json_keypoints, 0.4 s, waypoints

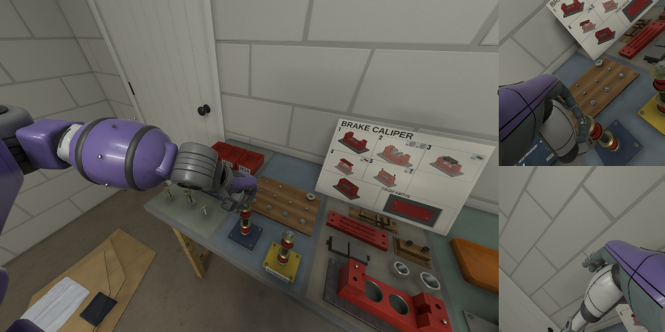R 459 -226 468, 37 92 -9, 91 -35 21, 96, tips 15 -12 123, 21 106 124, 4 106 125, -13 107 122. L 412 137 145, 0 0 -100, -92 38 0, 4, tips 20 -33 107, 18 -59 109, 7 -45 64, -10 -42 56. Base. Camera 141 28 524, 74 26 -63, 33 -94 0
{"right": {"points": [414.0, -336.5, 479.2, 405.6, -205.6, 455.8, 511.6, -245.7, 480.6], "thumb": [15.0, -12.0, 123.1], "index": [21.1, 105.6, 124.2], "middle": [4.0, 106.3, 125.3], "ring": [-12.5, 106.7, 121.6]}, "left": {"points": [412.3, 137.4, 265.4, 401.1, 142.0, 145.5, 423.4, 132.9, 145.4], "thumb": [19.7, -32.8, 107.2], "index": [18.1, -59.0, 108.8], "middle": [6.7, -44.8, 63.5], "ring": [-9.8, -42.4, 55.9]}, "base": [0.0, 0.0, 0.000]}

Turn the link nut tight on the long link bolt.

{"right": {"points": [414.2, -336.7, 479.1, 405.8, -205.7, 455.7, 511.8, -245.9, 480.5]}, "left": {"points": [412.1, 137.0, 264.2, 400.5, 141.7, 144.3, 423.3, 132.2, 144.2], "thumb": [19.7, -31.2, 107.2], "index": [18.1, -60.0, 108.8], "middle": [6.7, -44.8, 64.1], "ring": [-9.8, -41.9, 55.8]}, "base": [0.0, 0.1, 0.000]}
